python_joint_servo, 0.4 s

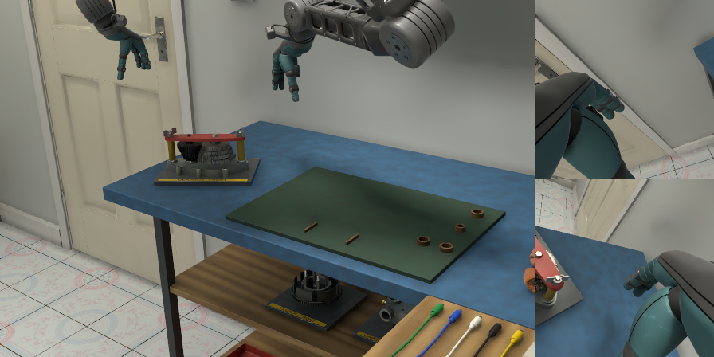R joints 14 42 -64 127 21 -57 16, 300 -28 1022, 0 -1 -100, 57 82 -1, 96, tips 15 -13 123, 23 106 124, 7 106 126, -10 41 65. L joints -10 104 -56 120 -26 -29 130, 299 491 1012, 1 0 -100, -99 -17 -1, 96, tips 15 12 123, 21 -106 124, 4 -106 125, -13 -107 122. Torso joints 602. Base. Camera -1010 -1001 1473, 72 58 -38, 61 -79 -5
right.servo_j([0.243, 0.736, -1.114, 2.211, 0.358, -0.998, 0.288])
right.gripper.move(0.096)
right.move_thumb(0.015, -0.013, 0.123)
right.move_index(0.023, 0.106, 0.124)
right.move_middle(0.007, 0.106, 0.126)
right.move_ring(-0.010, 0.041, 0.065)
left.servo_j([-0.166, 1.812, -0.981, 2.098, -0.456, -0.510, 2.272])
left.gripper.move(0.096)
left.move_thumb(0.015, 0.012, 0.123)
left.move_index(0.021, -0.106, 0.124)
left.move_middle(0.004, -0.106, 0.125)
left.move_ring(-0.013, -0.107, 0.122)
torso.move(0.602)
base.move(0.000, 0.000, 0.000)

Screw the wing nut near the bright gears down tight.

finish()
